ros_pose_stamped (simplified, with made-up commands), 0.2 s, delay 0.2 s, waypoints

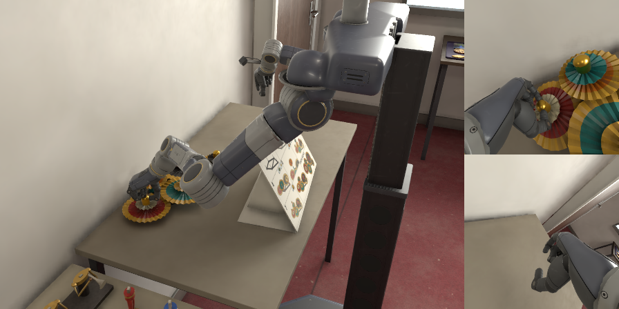R 437 -480 1001, -1 1 -100, 53 -85 -1, 22, tips 17 21 106, 17 73 107, 7 43 74, -10 40 66, -21 39 60. L 590 155 848, -1 0 -100, -95 -30 1, 11, tips 18 -28 106, 18 -65 107, 6 -43 64, -10 -41 57, -22 -40 52. Base. Camera -148 1166 1735, 34 -79 -50, -92 -40 0
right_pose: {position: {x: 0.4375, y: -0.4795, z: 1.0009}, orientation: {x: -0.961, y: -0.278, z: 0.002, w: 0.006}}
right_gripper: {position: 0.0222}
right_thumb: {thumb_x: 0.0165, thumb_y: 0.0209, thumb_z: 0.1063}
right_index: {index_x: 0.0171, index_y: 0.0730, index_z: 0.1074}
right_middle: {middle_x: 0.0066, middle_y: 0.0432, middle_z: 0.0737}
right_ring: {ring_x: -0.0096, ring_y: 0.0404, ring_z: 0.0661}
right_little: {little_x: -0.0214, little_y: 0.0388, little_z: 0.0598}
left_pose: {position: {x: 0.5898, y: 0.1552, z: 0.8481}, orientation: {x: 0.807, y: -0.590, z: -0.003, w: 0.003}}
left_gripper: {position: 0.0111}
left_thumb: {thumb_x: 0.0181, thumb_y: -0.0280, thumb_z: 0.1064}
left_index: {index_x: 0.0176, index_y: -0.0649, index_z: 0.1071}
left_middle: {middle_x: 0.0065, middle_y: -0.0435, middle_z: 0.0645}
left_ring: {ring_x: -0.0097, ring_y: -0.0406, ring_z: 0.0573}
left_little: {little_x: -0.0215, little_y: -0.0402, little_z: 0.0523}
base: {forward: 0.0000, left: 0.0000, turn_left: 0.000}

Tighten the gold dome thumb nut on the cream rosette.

right_pose: {position: {x: 0.4379, y: -0.4794, z: 1.0005}, orientation: {x: -0.961, y: -0.278, z: 0.003, w: 0.005}}
right_gripper: {position: 0.0228}
right_thumb: {thumb_x: 0.0166, thumb_y: 0.0209, thumb_z: 0.1063}
right_index: {index_x: 0.0171, index_y: 0.0728, index_z: 0.1074}
right_middle: {middle_x: 0.0066, middle_y: 0.0438, middle_z: 0.0731}
right_ring: {ring_x: -0.0097, ring_y: 0.0405, ring_z: 0.0656}
right_little: {little_x: -0.0209, little_y: 0.0398, little_z: 0.0590}
left_pose: {position: {x: 0.5909, y: 0.1556, z: 0.8465}, orientation: {x: 0.558, y: -0.830, z: -0.005, w: 0.004}}
left_gripper: {position: 0.0000}
left_thumb: {thumb_x: 0.0179, thumb_y: -0.0356, thumb_z: 0.1036}
left_index: {index_x: 0.0186, index_y: -0.0584, index_z: 0.1045}
left_middle: {middle_x: 0.0065, middle_y: -0.0445, middle_z: 0.0632}
left_ring: {ring_x: -0.0098, ring_y: -0.0409, ring_z: 0.0566}
left_little: {little_x: -0.0216, little_y: -0.0414, little_z: 0.0511}
base: {forward: -0.0001, left: 0.0003, turn_left: 0.000}
